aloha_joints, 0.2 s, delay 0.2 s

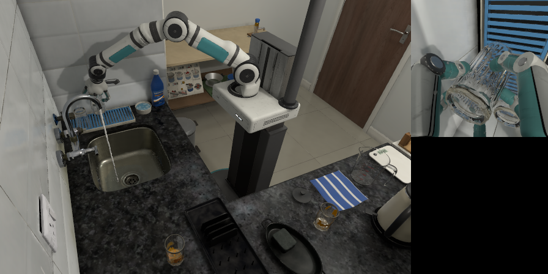R joints 30 54 69 -29 41 -44, 670 -445 990, 12 -43 -89, 85 51 -14, 57, tips 0 -34 145, 36 -14 145, 21 33 145, -21 29 145, -38 -12 144. Torso joints 763. Base. Camera 797 886 1804, -39 -64 -66, -87 49 5
[0.526, 0.946, 1.205, -0.507, 0.712, -0.760, 0.36, 0.000, -0.034, 0.145, 0.036, -0.014, 0.145, 0.021, 0.033, 0.145, -0.021, 0.029, 0.145, -0.038, -0.012, 0.144, 0.763, 0.000, 0.000, 0.000]

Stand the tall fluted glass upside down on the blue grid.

[0.515, 0.991, 1.154, -0.536, 0.725, -0.715, 0.27, 0.000, -0.007, 0.131, 0.007, 0.007, 0.127, 0.008, 0.000, 0.128, -0.002, -0.007, 0.121, -0.015, -0.003, 0.135, 0.763, 0.000, 0.000, 0.000]
